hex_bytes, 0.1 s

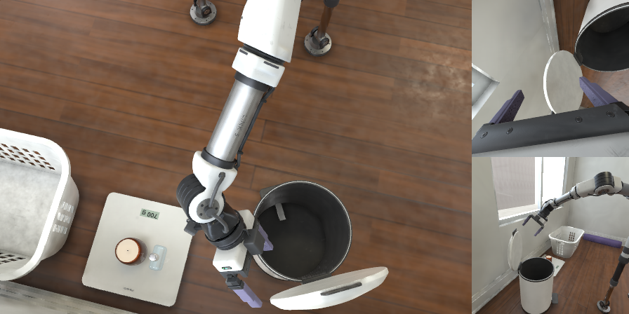R 35 869 5, 45 73 -51, 22 47 86, 110. Camera 1445, -1 97 26, 100 1 0

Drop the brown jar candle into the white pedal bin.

92581B7CD7F682F88900C
